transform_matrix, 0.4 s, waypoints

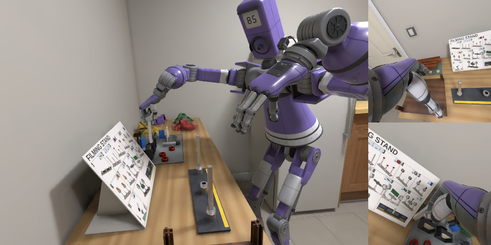R 626 -222 1048, 1 0 -100, 91 -41 1, 3, tips 15 33 124, 16 58 125, 7 45 62, -10 43 56. L 528 373 1161, 0 -26 -97, -100 0 0, 96, tips 15 12 123, 21 -106 124, 4 -106 125, -13 -107 122. Base. Camera 871 710 1283, -41 -88 -25, -90 44 -6
right matrix: 0.414 0.910 0.005 0.626 0.910 -0.414 -0.002 -0.222 0.001 0.006 -1.000 1.048; gripper: 0.003; thumb: 0.015 0.033 0.124; index: 0.016 0.058 0.125; middle: 0.007 0.045 0.062; ring: -0.010 0.043 0.056
left matrix: 0.000 -1.000 0.001 0.528 -0.965 0.000 -0.261 0.373 0.261 -0.001 -0.965 1.161; gripper: 0.096; thumb: 0.015 0.012 0.123; index: 0.021 -0.106 0.124; middle: 0.004 -0.106 0.125; ring: -0.013 -0.107 0.122
base: 0.000 0.000 0.000

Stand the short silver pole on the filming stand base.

right matrix: 0.414 0.910 -0.003 0.574 0.910 -0.414 -0.003 -0.066 -0.004 -0.002 -1.000 1.011; gripper: 0.000; thumb: 0.016 0.044 0.121; index: 0.018 0.047 0.121; ring: -0.010 0.042 0.056
left matrix: 0.000 -1.000 0.002 0.528 -0.965 0.000 -0.261 0.373 0.261 -0.002 -0.965 1.161
